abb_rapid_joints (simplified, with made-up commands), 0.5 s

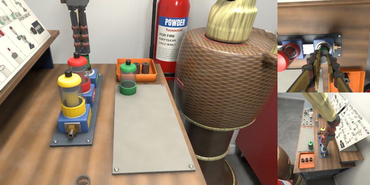R joints 0 10 32 95 0 43 11, 570 0 1009, 0 0 -100, -19 -98 0, 16. Torso joints 267. Camera 580 672 1242, -25 -81 -53, -96 27 3
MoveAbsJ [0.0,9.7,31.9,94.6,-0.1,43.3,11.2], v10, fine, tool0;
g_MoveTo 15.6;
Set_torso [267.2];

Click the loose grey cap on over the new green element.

MoveAbsJ [0.1,11.1,32.7,94.2,0.0,41.6,11.0], v30, fine, tool0;
g_MoveTo 8.0;
